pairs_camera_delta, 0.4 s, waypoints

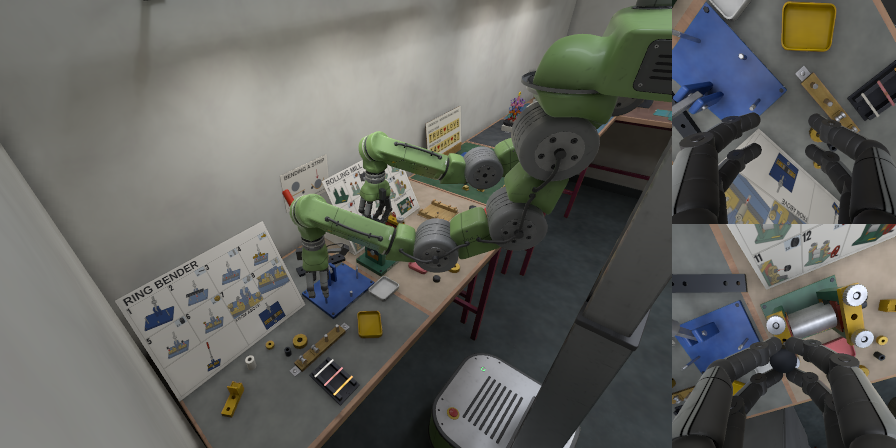R 130 -15 1117, 7 81 58, 90 -30 32, 3, tips 19 -9 146, 18 9 147, -18 9 147, -18 -9 147. L -46 173 962, 7 81 58, 1 58 -81, 49, tips 19 33 147, 18 -32 146, -18 -32 146, -18 32 146. Base. Camera 841, -7 -81 -58

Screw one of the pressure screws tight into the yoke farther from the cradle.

R: position x=+0 y=-3 z=-2 rotation rx=+0.8 ry=+11.0 rz=+7.9 grip=-1 thumb thumb_x=+0 thumb_y=+1 thumb_z=+0 index index_x=+0 index_y=-2 index_z=-1 middle middle_x=+0 middle_y=-1 middle_z=+0 ring ring_x=+0 ring_y=+1 ring_z=-1 | L: position x=+0 y=+0 z=+0 grip=+1 index index_x=+0 index_y=+0 index_z=+0 middle middle_x=+0 middle_y=+0 middle_z=+0 ring ring_x=+0 ring_y=+0 ring_z=+0
